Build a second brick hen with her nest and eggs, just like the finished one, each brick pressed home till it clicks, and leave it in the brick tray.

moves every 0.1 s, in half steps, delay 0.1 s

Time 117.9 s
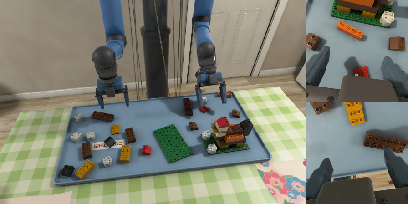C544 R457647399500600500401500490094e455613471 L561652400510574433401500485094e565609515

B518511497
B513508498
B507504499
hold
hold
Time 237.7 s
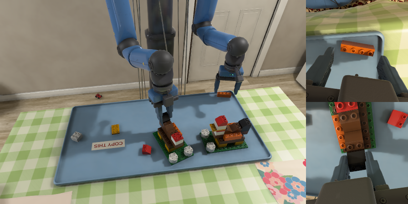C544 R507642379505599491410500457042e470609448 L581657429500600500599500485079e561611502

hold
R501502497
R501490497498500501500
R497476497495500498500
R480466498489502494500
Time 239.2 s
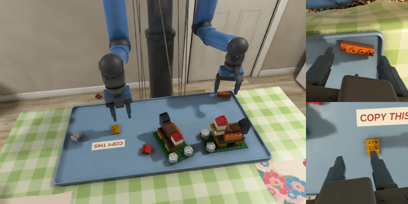C544 R462648383500600497402500478046e459612457 L581657429500600500599500485079e561611502

R468544500516504502500
R481536497512502502500
R492528497507502501500
R499516498
hold
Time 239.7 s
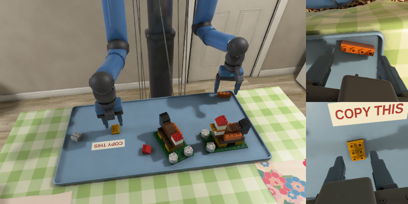C544 R455657384499600509402501481046e458612454 L581657429500600500599500485079e561611502

hold
hold
R498522496
R498536496
R501536497
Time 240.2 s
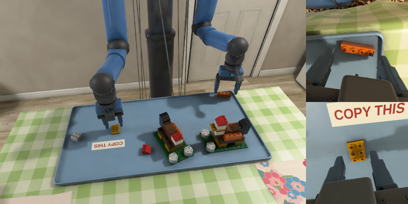C544 R455660384499600509402500481046e458612454 L581657429500600500599500485079e561611502

R501528497
R500520496
R498514496501500502460
R500508496500500500460
R500506496500500500460
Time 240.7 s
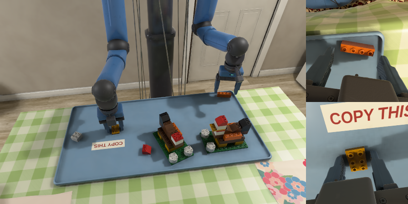C544 R455665384498600509402500481046e458612454 L581657429500600500599500485079e561611502

hold
hold
R501504497500500500469
R501502497
R501490497498500501500
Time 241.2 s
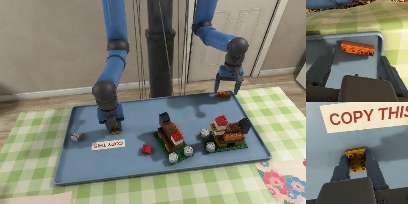C544 R455665384498600509402500481031e458612454 L581657429500600500599500485079e561611502

R506474493496498500500
R521458487491496499500
R539448480488496498500
R562446468488494498500
R580450458491492499500
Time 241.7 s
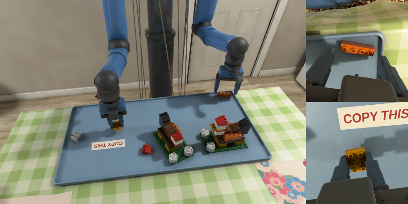C544 R462653381498600501402499479031e460612454 L581657429500600500599500485079e561611502

R591458454495490498500
R598466449497488497500
R600474448499488498500
R600480450501490497500
R600484450501490497500
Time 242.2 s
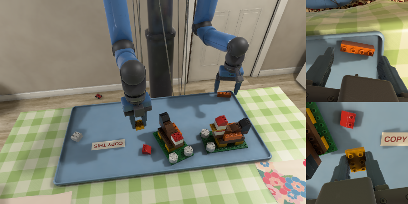C544 R488642369499600497405498469031e469606439 L581657429500600500599500485079e561611502

R600486450501488497500
R591490454504490498500
R580496458507492501500
R563502465510492502500
R549506473510494504500
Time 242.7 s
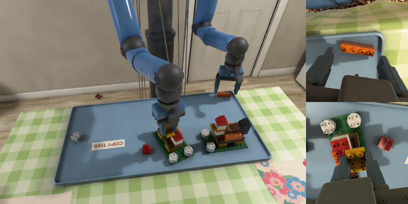C544 R513638357499600502408500460031e482595422 L581657429500600500599500485079e561611502

R529510481510496504500
R512514488508498503500
R504512494
hold
hold
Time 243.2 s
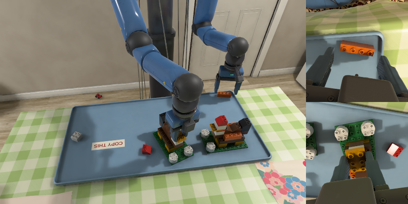C544 R518640355496600508409500457031e485590418 L581657429500600500599500485079e561611502

hold
R502506495 L501506497503500501500
R502508495 L501508497
R502510495 L499512498
R501510493 L499514498
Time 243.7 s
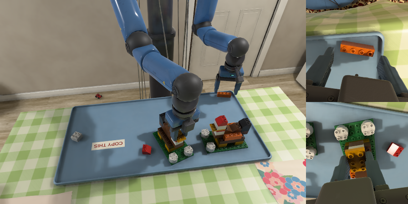C544 R518640355496600508409500457031e485590418 L581658429500600501599500485079e561611501

R501512493 L499516498
R503512492 L499516498
R501514493 L499516498
R500516494 L501516497
R500522496 L500514496
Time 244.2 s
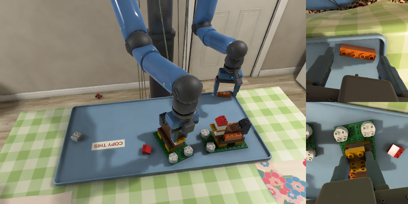C544 R518642355496600508409500458031e485590417 L581661430500600501599500485079e561611502

R503530497 L500510496
R502528495
R502524495
R500516496
R500506496
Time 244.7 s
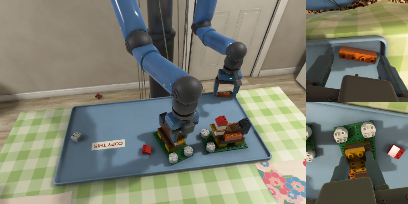C544 R518642355496600508409500458031e485590417 L581662430500600500599500485079e561611502

hold
hold
hold
hold
R502506495
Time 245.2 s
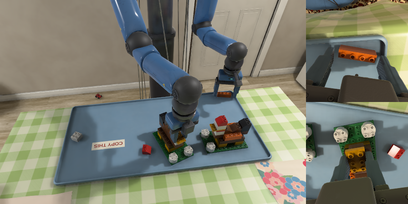C544 R518642355496600508409500457031e485591418 L581662429500600501599500485079e561611502

R501506493500502500510 L500504496500498500460
R501506493500502500508 L500504496500498500460
L501504497500500500460
L499504498500502500460
L499504498500500500490
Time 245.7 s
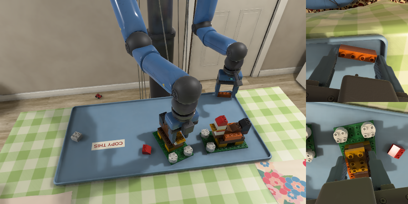C544 R518642355496600508409500458041e485591418 L581662429500600500599500485063e561611502

R504504494 L501504497500500500490
L501504497500500500490
R502496495 L498492496
R500484496497498499500 L496476495498502501500
R488478496491496495500 L484458483493506499500
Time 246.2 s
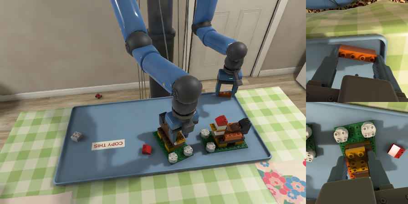C544 R518641355496600508409500458039e485591418 L581660429500600500599500485062e561611502

R468478500484494493500 L465446469488512498500
R441486509484488493500 L447444455486520497500
R420494511488482496500 L433448443485524500500
R408502512491482499500 L426454435486526502500
R406508513494482500500 L422462431488528503500
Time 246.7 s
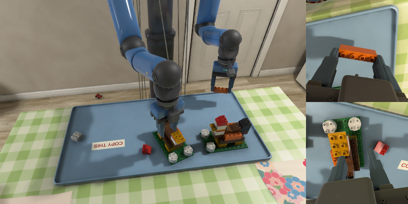C544 R503635358501600495414498448039e474602430 L567645418501599487595496469062e566612496

R406512513497480503500 L421468429490530502500
R406514513498480505500 L420472427492530501500
R404516514498480505500 L418474428496530500500
R404518514498480505508 L418476428496530502500
R404520514500480504500 L416478429496532502500
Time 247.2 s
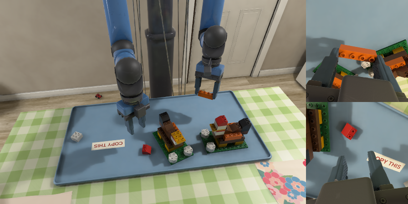C544 R476638363500600491426494433039e463607440 L545635399496598481582492443062e564613474

R405520516500480504500 L416480427497532499500
R405522516500482504500 L416482427498530496500
R406524513502482506500 L416484427498530496500
R407528515506480504500 L417486426499530498500
R408528514506480504500 L417488424501530497500
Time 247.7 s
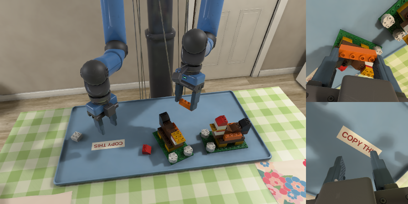C544 R449643368498600492440492420047e456609445 L522629379492598481561490422062e553607451

R410530513507482501500 L420494427511528491500
R412532513509484501500 L428500435522526485500
R421532509508484499500 L451532455523518486500
R432532509506486500500 L481574480514508492500
R447532509504490500500 L498588494507502497500
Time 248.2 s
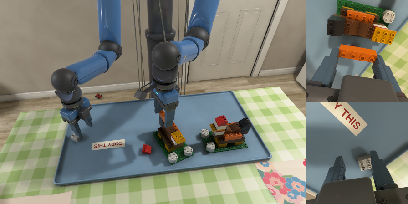C544 R425651372500600498454499411047e449608444 L504632364499600497542498409062e540593431

R462530507502492499500 L504576498504500498500
R477526503502494499500 L503556497502498499500
R487524499 L500542496
R494518496 L500526494
L498514494
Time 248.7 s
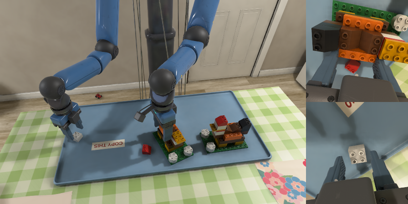C544 R417657374500600500459501409047e447608443 L504648365500600500542500409062e541593432

L498506494
hold
R499504498
hold
hold
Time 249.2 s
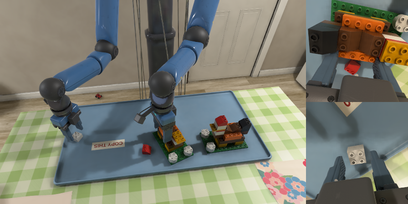C544 R417657374500600500459500409047e447608443 L504648364500600500542500409062e540594432

hold
R498504496
R498504496
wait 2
R499506498498498501500 L500508496
R497510499 L500512496
R499514498 L501512497
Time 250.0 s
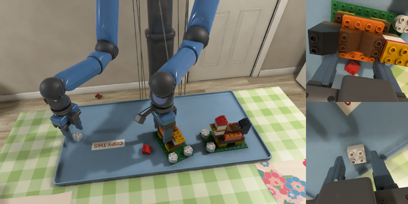C544 R417658374500600500460500408047e447608444 L505649365500600500542500409062e541594432

R500516496 L501510497
R500518496 L498512496
R498520496 L498514496
R498520496 L500514494
R498518496 L499516492
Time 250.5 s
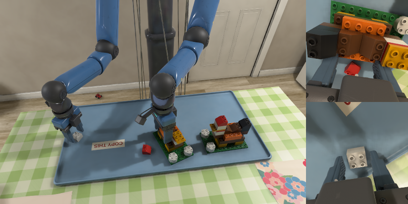C544 R417662374500600500460500408047e447608444 L505650365500600500542500409062e541594432

R500514496 L500522494
R500512494 L498530494
L498526494
L500524494
L500516494
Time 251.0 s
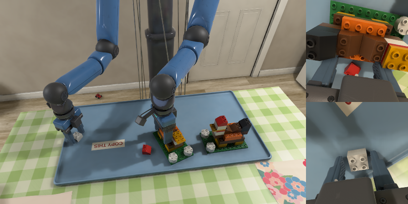C544 R417663375500600499460499408047e447608444 L505651365500600500542500409062e541593432

L500506496
hold
hold
L498504496
hold
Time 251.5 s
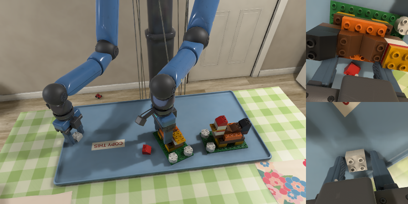C544 R417664374500600500460500408047e447608444 L505651365500600500542500409062e541594432

L498506494
hold
hold
R500506496
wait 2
R500504496500500500460 L500506494502500499512
R500504496500500500460
R498504496500500500460
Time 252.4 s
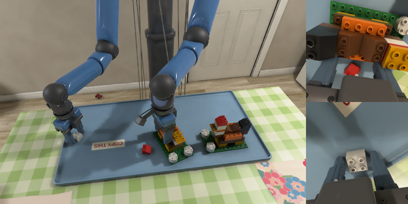C544 R417664374500600499460499408047e447608444 L505651365501600500542500409062e541594432

hold
hold
R500506496502500499467
R500502496 L498502496
R503490497500500500500 L498494496
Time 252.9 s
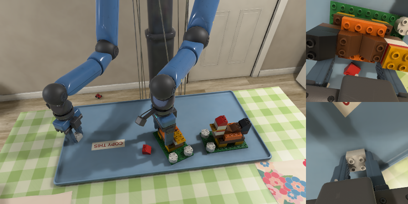C544 R417663374500600500460500408030e447608444 L505651365501600500542500409074e541594432

R511474495500498500500 L498484494
R535460490500492500500 L498470494499500503500
R561452486498484501500 L498454496
R584456483498478501500 L500438496498500501500
R600462480498476501500 L502428495496500502500
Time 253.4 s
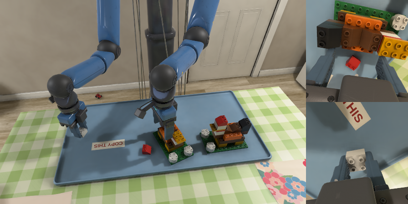C544 R430652372499600498471498404030e451609445 L505639365500600499542499409074e541594432

R606468478496476500500 L513434490491500504500
R607474477496474500500 L531448485487500505500
R609478476497474499500 L555470477
R609480476497474499500 L578492468498500501500
R609484476497472499500 L587504464499500498500
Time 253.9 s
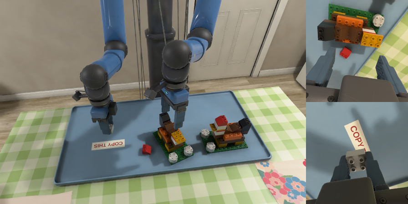C544 R460643367499600495495495400030e459609443 L516626361496600491543494410074e547596432

R611484476499472498500 L587504464
R611486476499474498500 L585504465499500498500
R611488476499474498500 L584504467
R611490476499472498500 L578506470499500498500
R609490476502472499500 L572508470501500497500
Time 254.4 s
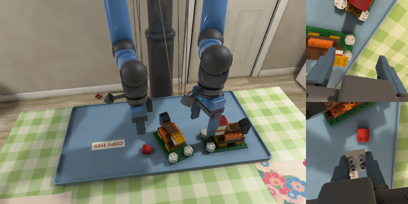C544 R491638362501600494522494403030e469605435 L540626353497600491542493410074e556595429

R601494478502476499500 L562508472505500496500
R593496479503478501500 L553508476507500497500
R577500481504482500500 L539510480508500499500
R559502484505486502500 L530510483508500499500
R537510489505492502500 L521510487507500497500
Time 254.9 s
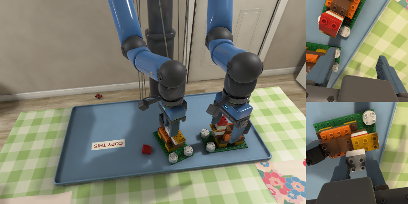C544 R514636358501600498540498409030e481597425 L554628349499600497542498409074e561591423

R519514494504496500500 L510508492506500498500
R507510495502498499500 L503506492
R502506495
hold
hold
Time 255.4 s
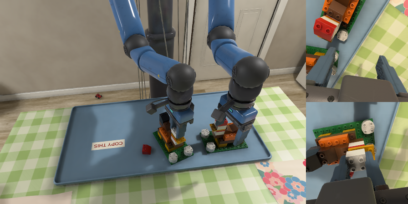C544 R517638357501600500542499409030e482596424 L556628348500600500542500409074e562590421

hold
hold
R502504495
L499506492
R502504495
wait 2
R501506493
R501506491500502500500
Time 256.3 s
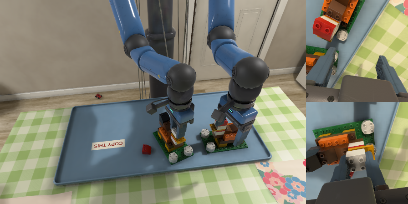C544 R517638357500600500542500409030e482596424 L555629348500600500542500409074e562590421

R501508493
R502510495
R503512497
R505512496
R504514494
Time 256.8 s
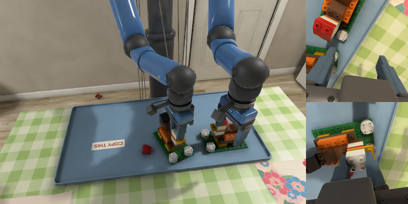C544 R517639357500600499541499409030e482596424 L555628348500600500542500409074e562590421

R501518493
R502526495
R500532496
hold
hold
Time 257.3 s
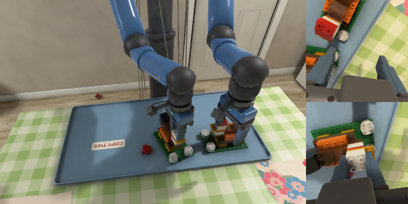C544 R517640357501600499541499409030e482595423 L555628348500600499542499409074e562590421

R502518495
R502510495
R502508495
hold
hold
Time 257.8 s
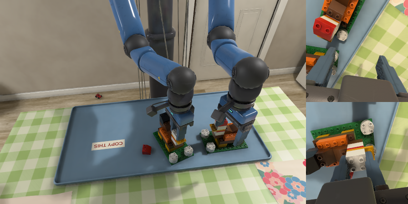C544 R517640357500600499541499409030e482596424 L556629348500600500542500409074e562590421

R501508497
R501508497500500500512
hold
hold
hold
